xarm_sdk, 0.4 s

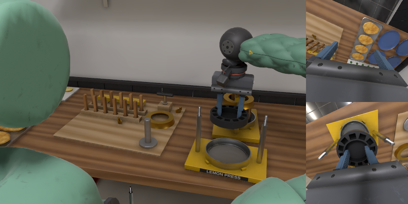R 642 -350 169, 1 0 -100, 20 98 0, 47. L 695 376 317, 0 0 -100, 0 100 0, 110. Camera -158 -247 582, 89 14 -43, 14 -99 -2
right.set_servo_cartesian([641.7, -349.9, 168.7, 179.9, 0.3, 168.4])
right.set_gripper_position(361)
left.set_servo_cartesian([695.5, 375.6, 317.3, -180.0, -0.1, 180.0])
left.set_gripper_position(850)

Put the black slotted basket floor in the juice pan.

right.set_servo_cartesian([629.4, -356.0, 90.6, 180.1, 0.0, 168.4])
right.set_gripper_position(374)
left.set_servo_cartesian([697.8, 375.1, 316.4, -180.0, -0.1, 179.9])
